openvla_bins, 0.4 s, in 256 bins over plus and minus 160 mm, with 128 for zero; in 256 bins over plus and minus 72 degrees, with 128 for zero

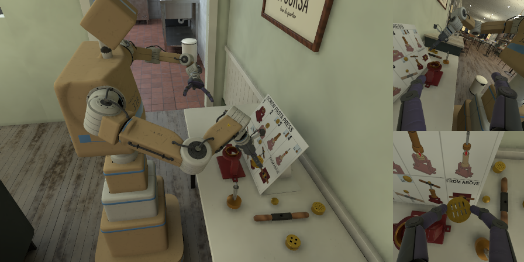R 253 118 1052, 52 58 62, 21 62 -76, 43, tips 0 -30 146, 0 30 146. L 11 -172 1277, 12 73 -67, -93 -16 -34, 126, tips 0 75 146, 0 -74 147. Base. Camera 886, 0 -80 -60

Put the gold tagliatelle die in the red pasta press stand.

89 92 178 127 116 115 56 128 128 128 128 128 128 128 128 128 128 128 128 255 128 128 128 128 128 128 128 128 128
